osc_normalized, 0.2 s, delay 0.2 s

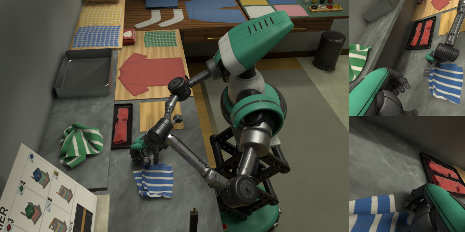R 520 84 16, -3 2 -100, 86 -51 -3, 31, tips 15 24 124, 21 70 126, 4 70 125, -12 71 121, -27 73 109. L 475 295 309, -8 9 -99, -69 71 12, 45, tips 15 -17 124, 21 -77 125, 4 -77 125, -13 -77 122, -28 -79 110. Base. Camera 440 1083 1210, -6 -75 -66, -100 8 0

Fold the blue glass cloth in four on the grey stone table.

[0.000, 0.000, 0.000, 0.000, 0.000, 0.000, 0.38, 0.004, 0.015, 0.001, 0.000, -0.010, 0.000, 0.000, -0.006, 0.000, 0.000, -0.035, 0.000, 0.000, -0.032, 0.000, 0.000, 0.000, 0.000, 0.000, 0.000, 0.000, 0.06, 0.000, 0.000, 0.000, 0.000, 0.000, 0.000, 0.000, 0.000, 0.000, 0.000, 0.000, 0.000, 0.000, 0.000, 0.000, 0.000, 0.000, 0.000]
